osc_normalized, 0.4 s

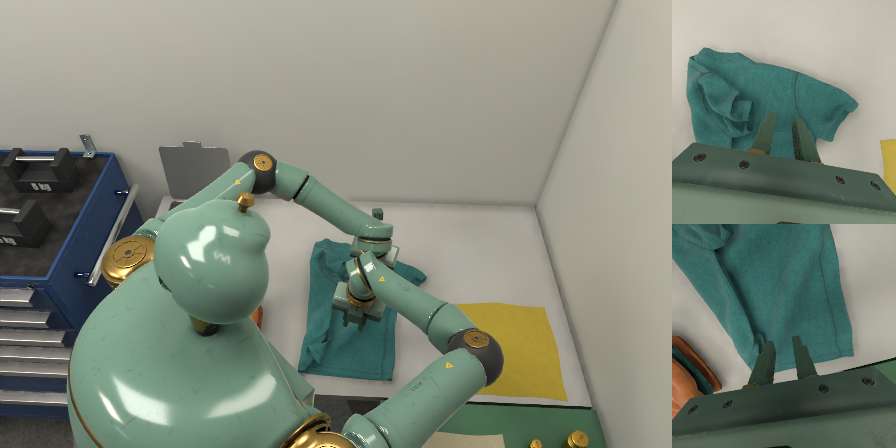R 409 41 85, -4 12 -99, 51 -85 -12, 25. L 574 130 82, 30 23 -93, 45 -89 -8, 25. Base. Camera -62 -407 1131, 46 49 -74, 72 -69 -1

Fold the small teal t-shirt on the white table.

[0.035, -0.349, 0.061, -0.151, -0.044, -0.024, 0.48, 0.212, -0.200, 0.018, -0.109, -0.172, -0.230, 0.48, 0.000, 0.000, 0.000]
